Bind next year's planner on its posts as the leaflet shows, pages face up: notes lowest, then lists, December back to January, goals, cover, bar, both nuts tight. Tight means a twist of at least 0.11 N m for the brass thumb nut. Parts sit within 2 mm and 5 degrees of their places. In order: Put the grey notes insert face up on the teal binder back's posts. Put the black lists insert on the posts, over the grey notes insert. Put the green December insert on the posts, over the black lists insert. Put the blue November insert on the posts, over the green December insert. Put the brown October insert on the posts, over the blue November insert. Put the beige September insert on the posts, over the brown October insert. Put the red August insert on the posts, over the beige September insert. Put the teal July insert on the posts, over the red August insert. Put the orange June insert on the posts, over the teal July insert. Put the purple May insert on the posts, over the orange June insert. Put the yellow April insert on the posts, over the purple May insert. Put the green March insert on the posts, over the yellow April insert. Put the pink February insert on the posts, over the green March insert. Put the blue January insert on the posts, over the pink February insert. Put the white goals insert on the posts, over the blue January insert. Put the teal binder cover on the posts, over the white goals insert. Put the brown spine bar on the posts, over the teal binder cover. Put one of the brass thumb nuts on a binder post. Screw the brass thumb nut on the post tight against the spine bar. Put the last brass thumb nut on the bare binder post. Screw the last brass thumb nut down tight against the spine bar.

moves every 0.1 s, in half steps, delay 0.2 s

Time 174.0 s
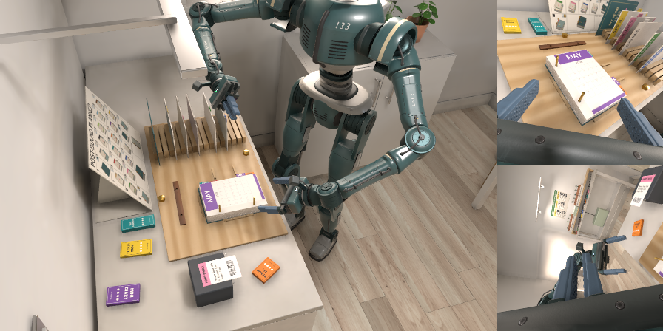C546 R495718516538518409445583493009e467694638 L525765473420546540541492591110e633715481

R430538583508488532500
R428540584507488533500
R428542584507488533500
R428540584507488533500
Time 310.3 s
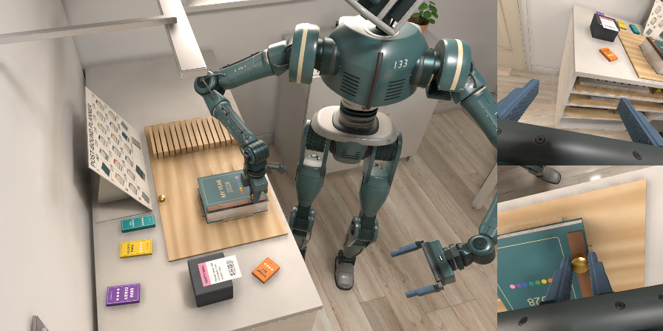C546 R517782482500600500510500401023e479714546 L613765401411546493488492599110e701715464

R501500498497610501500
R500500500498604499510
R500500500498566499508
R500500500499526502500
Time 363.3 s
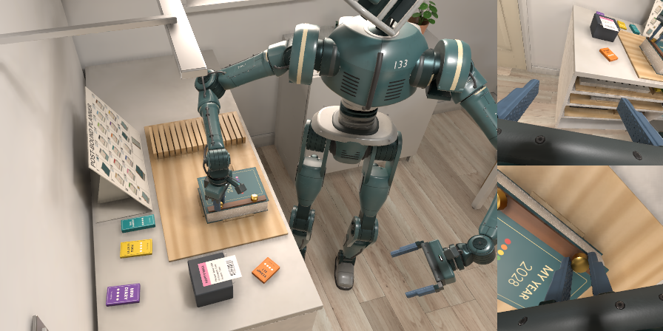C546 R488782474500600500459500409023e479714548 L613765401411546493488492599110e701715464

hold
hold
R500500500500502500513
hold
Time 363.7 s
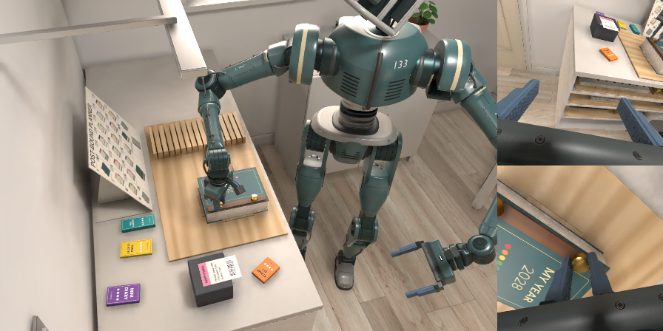C546 R488782474500600500457500410023e479714548 L613765401411546493488492599110e701715464

hold
hold
R500498500
R500488500
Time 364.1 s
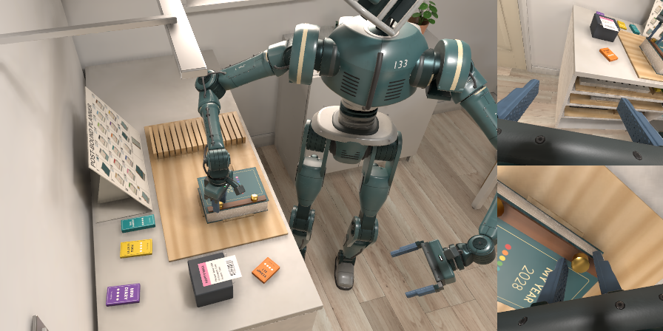C546 R488782474500600500457500410036e479714548 L613765401411546493488492599110e701715464

R500472500
R497450501
R495434502500500500524
R484428509
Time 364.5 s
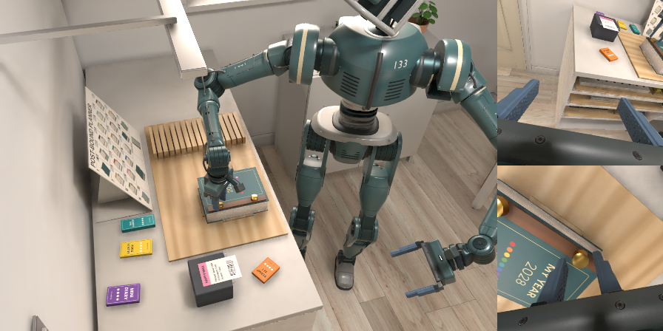C546 R488777474500600500456500410036e478711548 L613765401411546493488492599110e701715464

R476432514
R467440520500500500500
R465450519
R473466516
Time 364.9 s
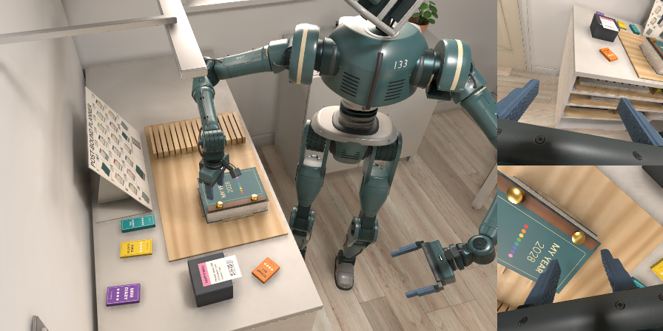C546 R483763477499600500456500410060e474699551 L613765401411546493488492599110e701715464

R484478509
hold
R497496501
hold
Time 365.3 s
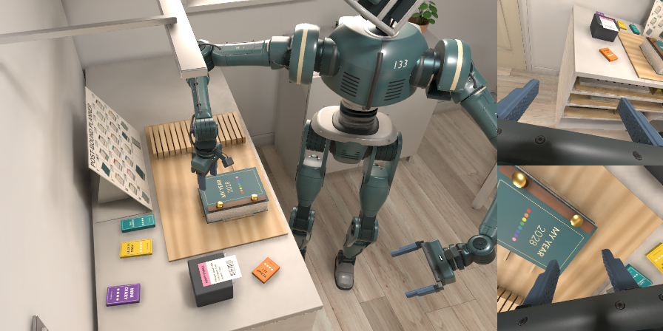C546 R479757479499600500456500410060e472689553 L613765401411546493488492599110e701715464

hold
hold
hold
hold
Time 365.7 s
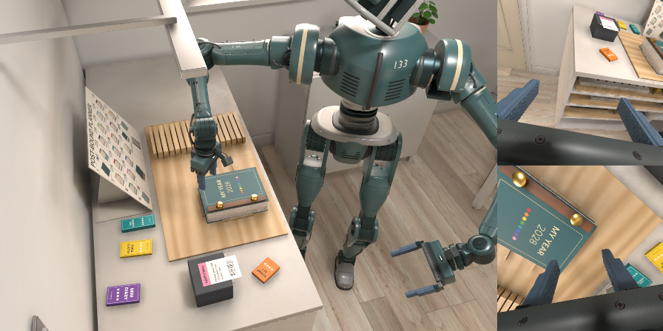C546 R479757479500600500456500410060e472688553 L613765401411546493488492599110e701715464

hold
hold
hold
hold
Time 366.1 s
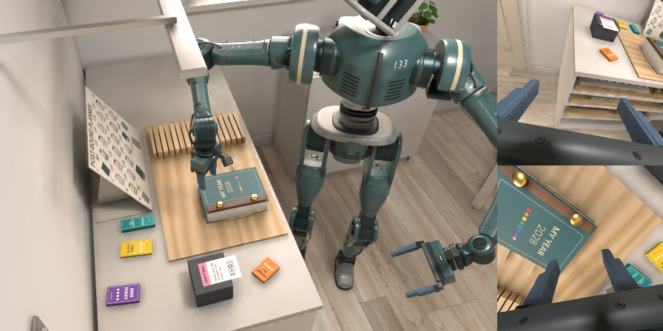C546 R479757479500600500456500410060e472688553 L613765401411546493488492599110e701715464

hold
hold
hold
hold
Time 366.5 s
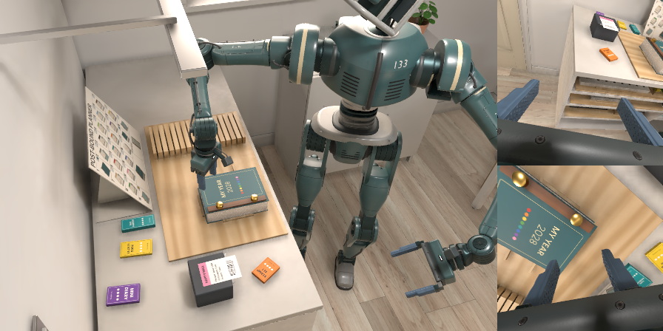C546 R479757479500600500456500410060e472688553 L613765401411546493488492599110e701715464

done
